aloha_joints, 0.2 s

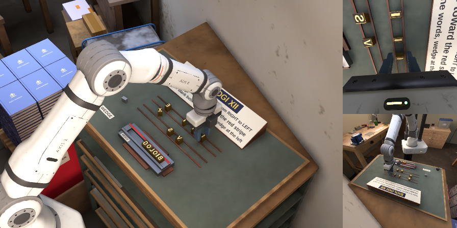R joints 29 40 91 0 48 85, 577 -288 44, 1 0 -100, 91 -41 1, 32. Torso joints 485. Camera -234 -567 1092, 60 29 -75, 44 -90 0
[0.510, 0.705, 1.591, 0.006, 0.839, 1.479, 0.29, 0.485]

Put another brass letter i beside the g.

[0.510, 0.713, 1.593, 0.007, 0.828, 1.479, 0.29, 0.485]
